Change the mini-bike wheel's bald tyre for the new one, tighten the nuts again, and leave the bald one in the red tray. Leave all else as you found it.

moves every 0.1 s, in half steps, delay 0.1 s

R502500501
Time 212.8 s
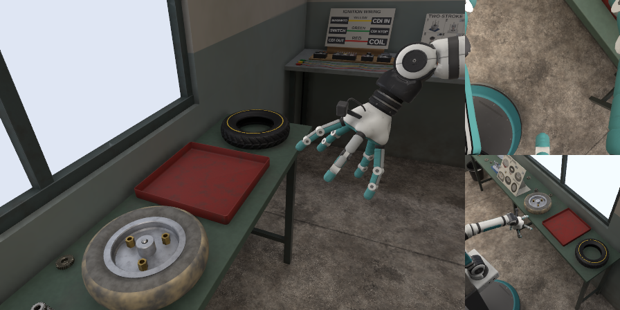C531 R548598403447585493540532586158t500410647i585472647m553573647r447573647l415472647e671530363

R501496503
R501490503e500490500
R501480503e500480500
R502472501e500470500
R500464500e500464500
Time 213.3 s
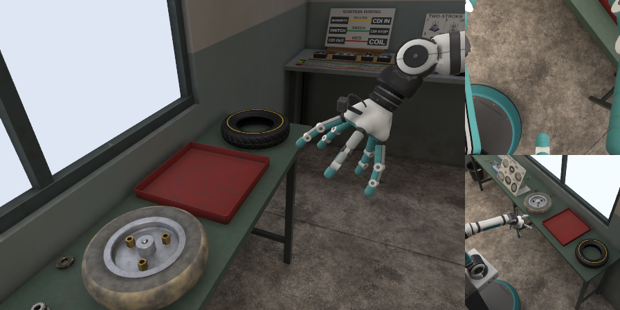C531 R548595403447585493540532586158t500410647i585472647m553573647r447573647l415472647e671528363

R500456500e500460500
R501448503e500458500
R501446503e501458498
R502454501e500458500
R502460501e500458500
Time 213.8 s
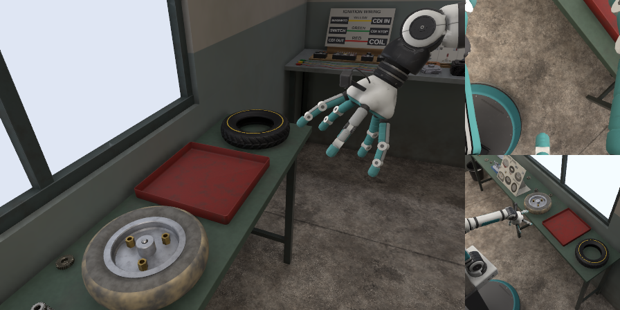C531 R548583403447585493540532586158t500410647i585472647m553573647r447573647l415472647e671518363

R501458503e500458500
R501456503e500458500
R502456501e500458500
R502458501e500458500
R500458500e500458500
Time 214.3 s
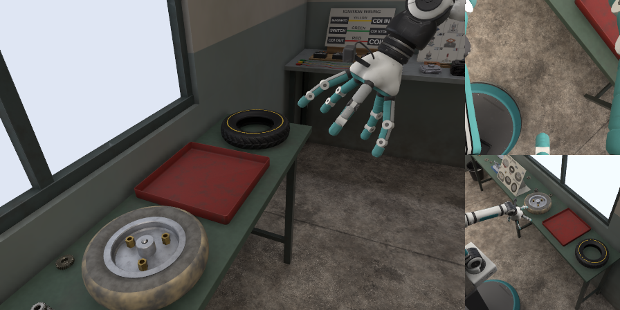C531 R548571403447585493540532586158t500410647i585472647m553573647r447573647l415472647e671507363

R499458502e500458500
R501460503e500458500
R501458503e500458500
R502458501e500458500
R502458501e500458500
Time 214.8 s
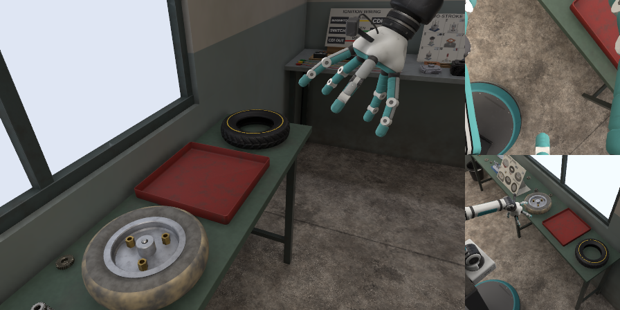C531 R548560403447585493540532586158t500410647i585472647m553573647r447573647l415472647e671495363

R501456503e500458500
R501456503e500458500
R502456501e500458500
R502458501e500458500
R501458503e500458500
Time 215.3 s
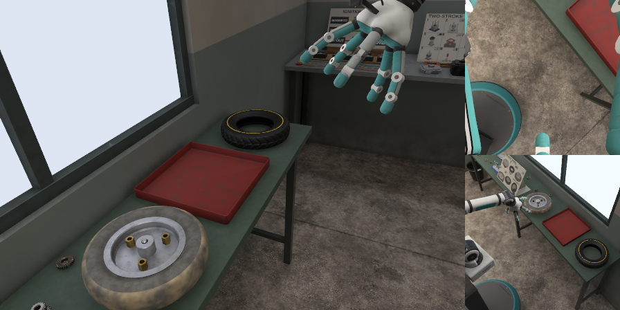C531 R548549403447585493540532586158t500410647i585472647m553573647r447573647l415472647e671484363

R501458503e500458500
R501458503e500458500
R502458501e500458500
R502458501e500458500
R500462500e500458500
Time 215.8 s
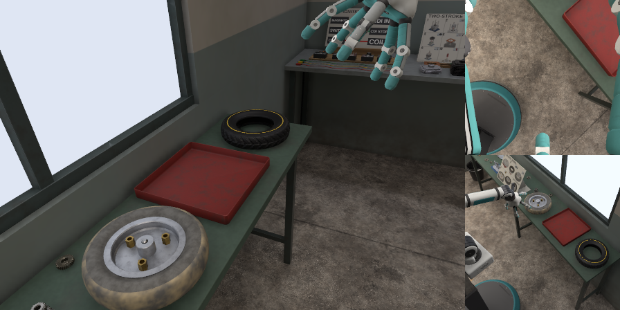C531 R548538403447585493540532586158t500410647i585472647m553573647r447573647l415472647e671473363

R499470502e497458501
R501478503e497468501
R501488503e500484500
hold
hold
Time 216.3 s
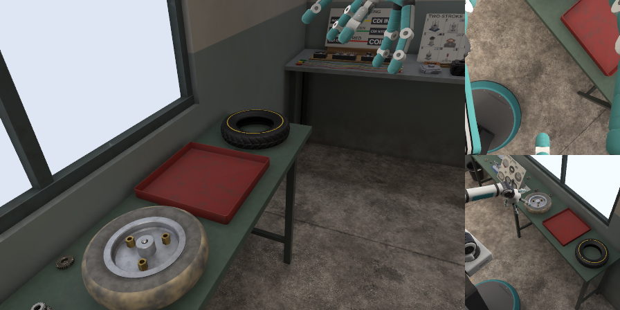C531 R548532403447585493540532586158t500410647i585472647m553573647r447573647l415472647e671464363

hold
hold
R494506526501506498500t500503500i497501500m498497500r502497500l503501500
R487514551502512494500t500507500i493502500m496494500r504494500l507502500
R479524571502516490500t500510500i491503500m494492500r506492500l509503500
R476530583502518490500t500511500i490503500m494492500r506492500l510503500
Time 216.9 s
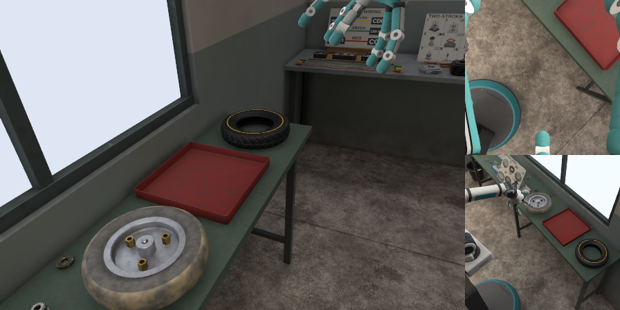C531 R546534410449586497546530584153t500415647i580474647m550568647r450568647l420474647e667463364

R478538595504520489500t500509500i490503500m494492500r506492500l510503500
R482542602506522490500t500506500i490503500m494492500r506492500l510503500
R485546606506524490500t500505500i490504500m494491500r506491500l510504500
R489550607504524489500t500505500i490504500m494491500r506491500l510504500
R493554607504522489500t500506500i490504500m494491500r506491500l510504500
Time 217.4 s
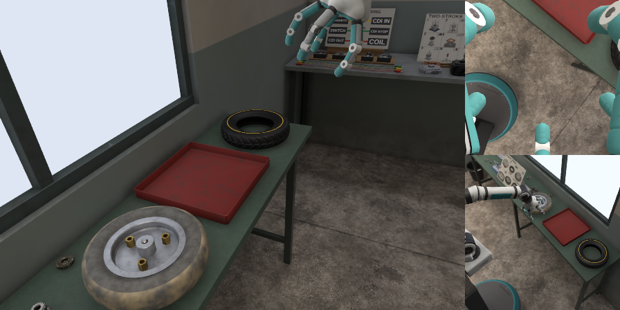C531 R541546436459591508564522573124t500428647i565479647m541556647r459556647l435479647e650463375

R498556606506522490500t500507500i491503500m494493500r506493500l509503500
R505556605506522490500t500508500i496501500m497497500r503497500l504501500
R508558602505522491500t500509500i497501500m498498500r502498500l503501500
R511562599505520491500t500501500i493502499m496494499r504494499l507502499
R515562594505518491500t500514499i474508495m484478495r516478495l526508495
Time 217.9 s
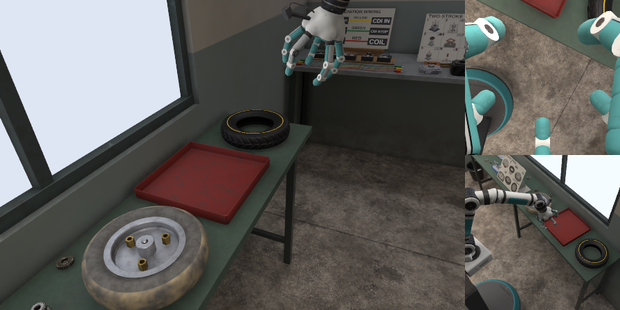C531 R541562465471594518579513560104t500439647i556482647m535548647r465548647l444482647e633467389

R518558586505518491500t500499500i500499500m500499500r500499500l500499500
R520554576505516493500t500501500i506498501m504505501r496505501l494498501
R519546563504512495500t500502500i508497502m505507502r495507502l492497502
R516536547504510495500t500502499i505499500m503504500r497504500l495499500
R511520526t500500499i503499500m502503500r498503500l497499500
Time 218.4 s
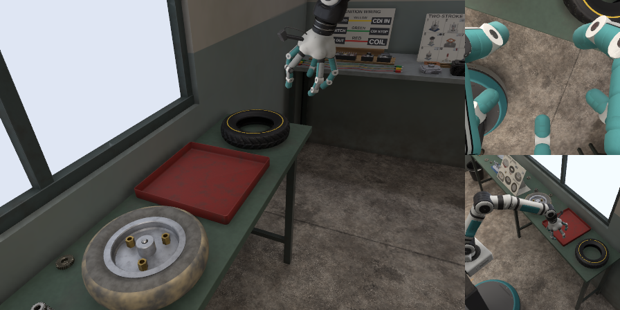C531 R546577486481595524587506549094t500444647i552483647m532544647r468544647l448483647e624475403

Rt500497500
R503498499
hold
Rl499500500
hold
R503496499
hold
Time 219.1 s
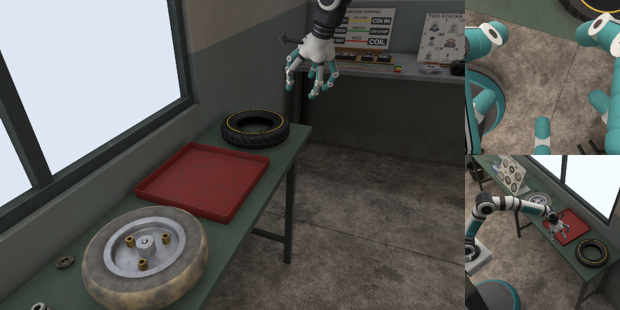C531 R546578488482595525588504547100t500442647i554482647m534547647r466547647l445482647e622476405

hold
hold
B502499500
B507496500
B516492500
B524487500
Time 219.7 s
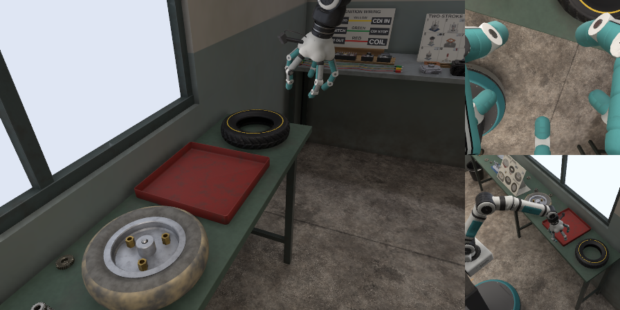C531 R546578488482595525588504547100t500442647i554482647m534547647r466547647l445482647e621476406

B532483499
R499502502 B538480499
B543477499
B547475499
B550474499
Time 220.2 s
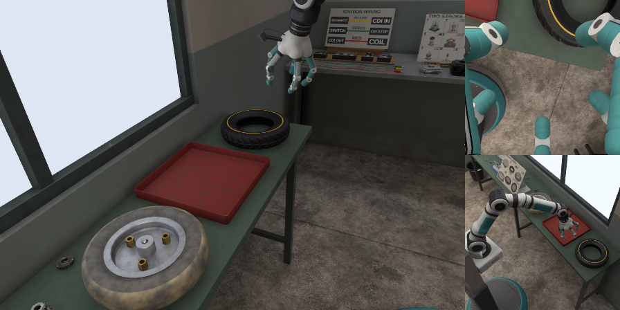C531 R532578502482595525588504547100t500442647i554482647m534547647r466547647l445482647e607476420

B551474500
B551473500
B549474499
B546476499
B542478499
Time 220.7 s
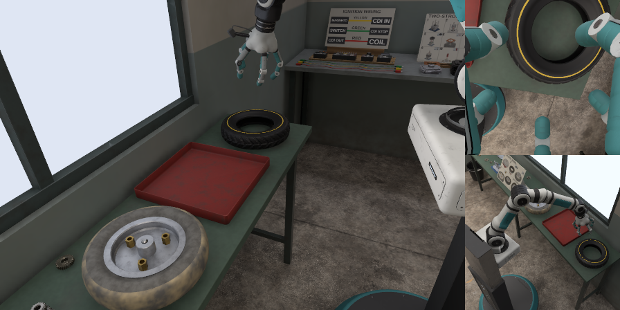C531 R509578523482595525588504547100t500442647i554482647m534547647r466547647l445482647e585476440

B536481499
B529485500
B521489500
B513493500
hold
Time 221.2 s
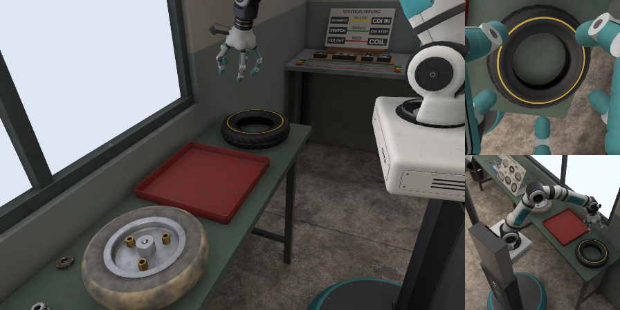C531 R495578537482595525588504547100t500442647i555482647m534547647r466547647l445482647e571476454

hold
R503500497 B500500500
R507518505t500504500i496501500m498497500r502497500l504501500
R512538513t500507500i493502500m496494500r504494500l507502500
R521552517t500510500i490503500m494492500r506492500l510503500
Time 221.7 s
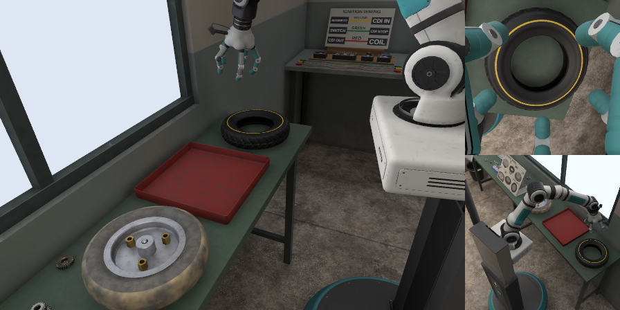C531 R495580539482595525588504547099t500442647i554482647m534547647r466547647l445482647e569476456

R526556516500502500500t500511500i489504500m493491500r507491500l511504500
R528562517t500512500i489504500m493490500r507490500l511504500
R528564517t500504499i494502499m496495499r504495499l506502499
R527564519t500517495i476508492m485480492r515480492l524508492
R527562519500500500500t500502500i498501500m499499500r501499500l502500500
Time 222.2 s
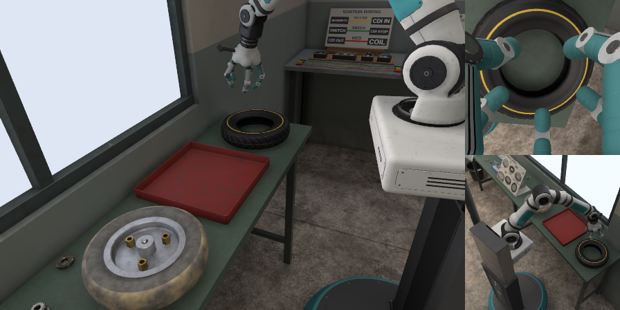C531 R501596543483595525589504546069t500457647i540487647m525535647r475535647l459487647e567481462

R527562519t500502500i496501500m498497500r502497500l504501500
R528564517499500497500t500496502i508497503m505506503r495506503l492497503
R526562516
R524556516500502500500
R521546512
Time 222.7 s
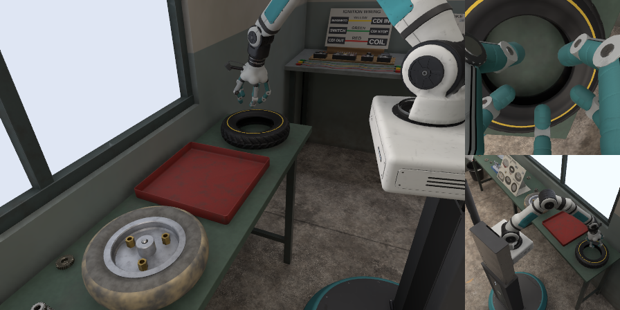C531 R507613549484596524589503546060t500461646i535488646m522530646r478530646l464488646e564488471

R518534509
R510518506
hold
hold
hold
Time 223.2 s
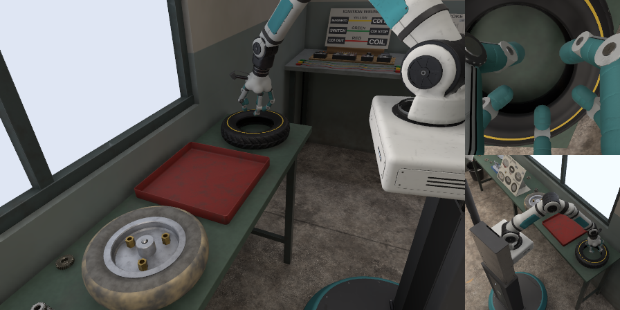C531 R511621551484596524589504545061t500461646i537488646m523531646r477531646l463488646e564492475

hold
R501516498
R501534498
R501542498
R503540499
R503542497
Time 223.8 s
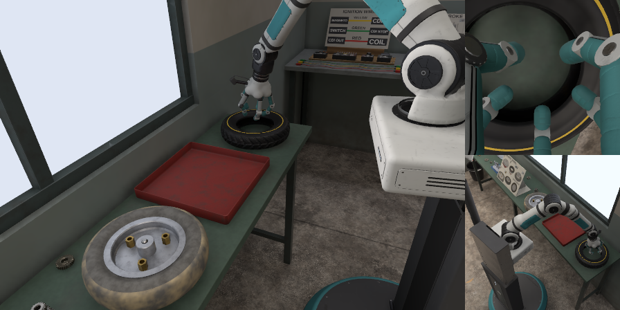C531 R510627551484596524589504545061t500461646i537488646m523531646r477531646l463488646e562495477

R503542497
R501540498
R501538503
R498526516
R496514528
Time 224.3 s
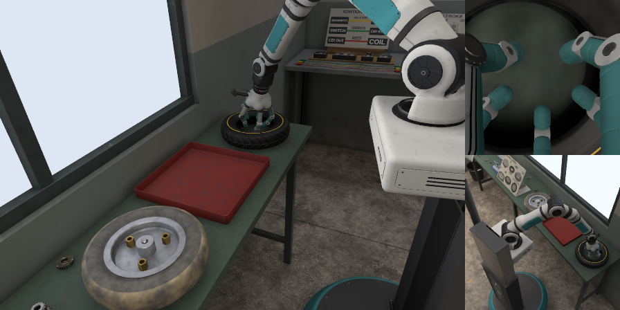C531 R510639551484596524589504545061t500461646i537488646m523531646r477531646l463488646e559502481

R494504538
R495502541
R493504547500498500500m507504502
R491506550i504501501m509507503
R491506550i507500502m511509504
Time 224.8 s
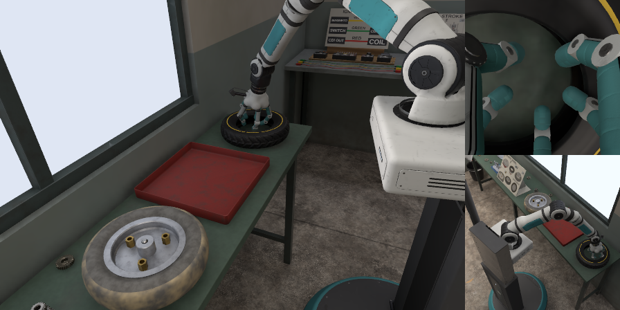C531 R509640560484596525589502545055t500461646i532488645m516525643r477531646l463488646e559508485

R493506551i511500503m513512505
R493508551i513500504m513514506
R494508549i513499504m513516505
R496508544i514499504m514517505
R497508535i514499504m514517505
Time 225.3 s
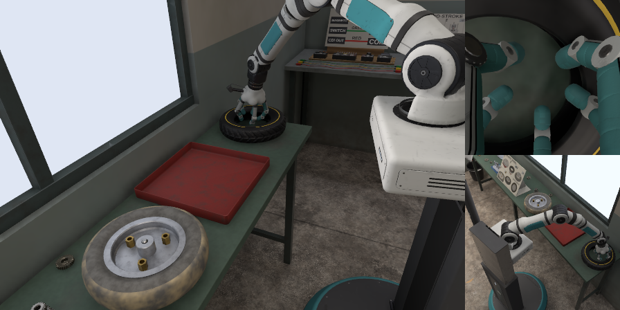C531 R506640571484595526589502546057t500461646i532489645m519525645r477531646l463488646e558515489

R500508523i514498503m515518504
Ri513498503m514517504
Ri510497502m511516503
Rm509515502
Rm507514501
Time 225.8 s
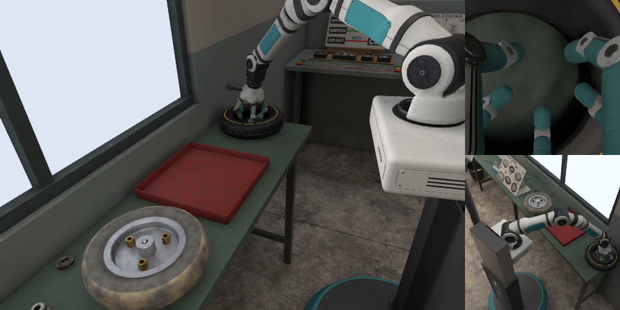C531 R506640575484595526589502546063t500461646i540490648m526531648r477531646l463488646e558518491

Ri505495500m506513501
Ri504495500m505513501
R506500496i503494500m504513501
R510494485m503513501
R512478481i501496500m501511501
R511462483i496501499m499506500
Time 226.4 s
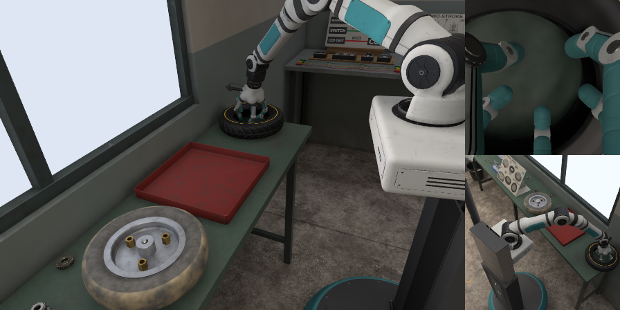C531 R506640574484595525589503546067t500461646i543485648m529537648r477531646l463488646e559517490

R505446487i494503499m496495499
R503434493m495489498
R500418494500494500500m495489498
R499408487498490499500
R494408466499486497500
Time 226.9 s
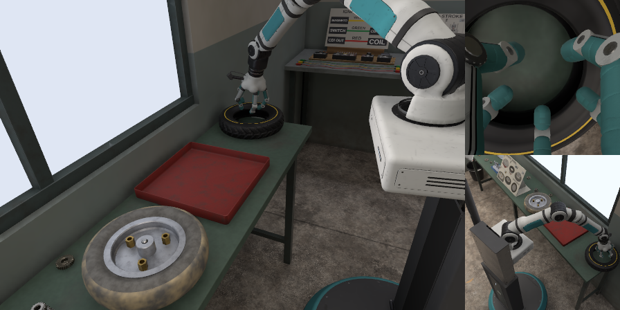C531 R507625571483596525588503547064t500461646i538487647m524535647r477531646l463488646e562506486

R486416441499482497500
R480438417499480497500
R475462403499480497500
R476478396499480497500
R474482396498480499500
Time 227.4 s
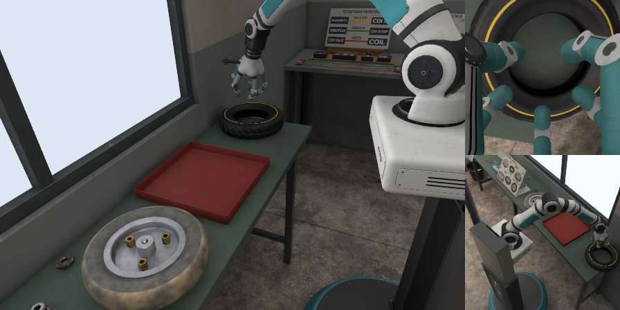C531 R503607555482596521580502561062t500461646i538487647m523532646r477531646l463488646e564490473

R475482394498480499500
R476482394498480499500
R476484394498480499500
R475484394498480499500
R475484394498480499500
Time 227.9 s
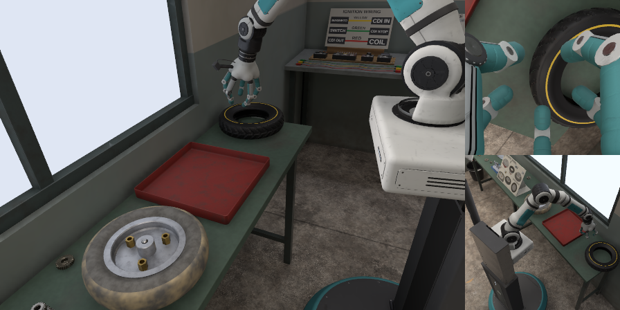C531 R496603527479596517567501574062t500461646i538487647m523532646r477531646l463488646e565480458

R476484396498480499500
R476484396498480499500
R476484396498480499500
R476484396498480499500
R476482396498480499500
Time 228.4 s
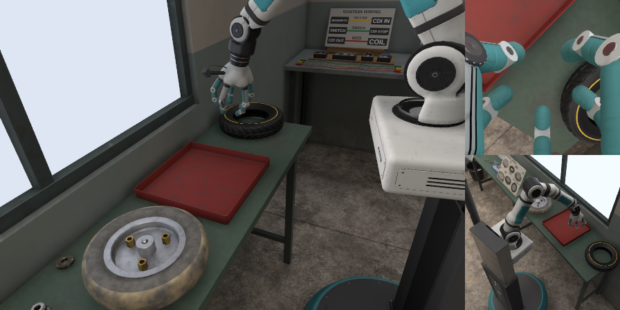C531 R488599498477597513552501585062t500461646i538487647m523532646r477531646l463488646e567473445

R476482394500480500500
R476484396499480502500
R476484396499480502500
R476484396497480501500
R476484396497480501500
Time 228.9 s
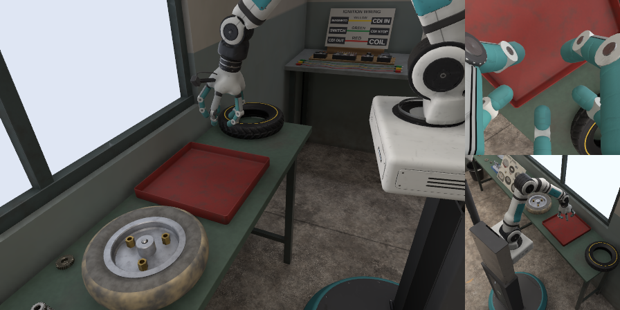C531 R481595470475596509535500593062t500461646i538487647m523532646r477531646l463488646e569470434

R475484398499480502500
R475484398499480502500
R476484396499480502500
R476484396499480502500
R478482397499478502500
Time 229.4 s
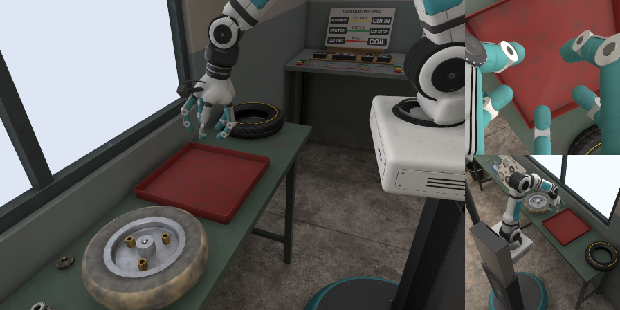C531 R474591442473596504518500598062t500461646i538487647m523532646r477531646l463488646e570468426

R477482399499480502500
R475484398499480502500
R475484398501480503500
R478484397500480504500
R478482397499480504500
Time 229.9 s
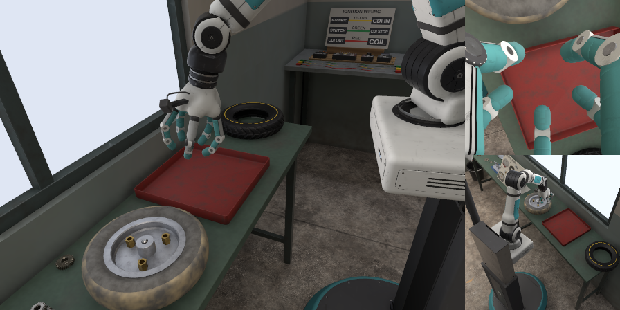C531 R466587414471596501499499600062t500461646i538487647m523532646r477531646l463488646e568469419

R477482399499480502500
R475484398501480503500
R475484398500480504500
R477484399500480504500
R478482401500480504500
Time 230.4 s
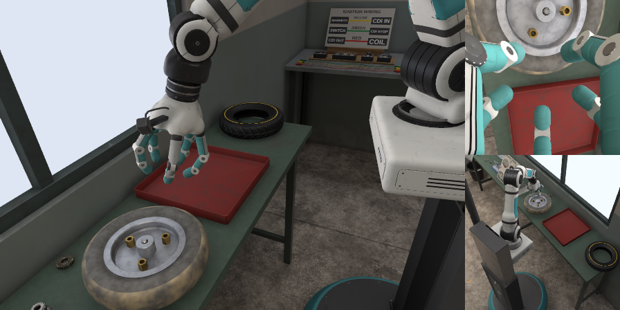C531 R459583385469595496481498598062t500461646i538487647m523532646r477531646l463488646e564472411

R480484408500482504500
R482486420499484504500
R487488435499488504500
R491490451499490502500
R496492473
